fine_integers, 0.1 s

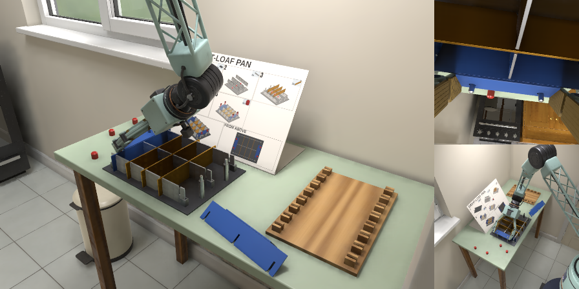R 695 -12 61, 0 77 -64, -100 0 0, 135. Base. Camera 106 -791 542, 69 55 -47, 62 -78 -1
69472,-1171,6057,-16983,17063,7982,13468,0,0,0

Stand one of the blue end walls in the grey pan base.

69489,-1188,6063,-16977,17065,7984,14993,1,-2,-3
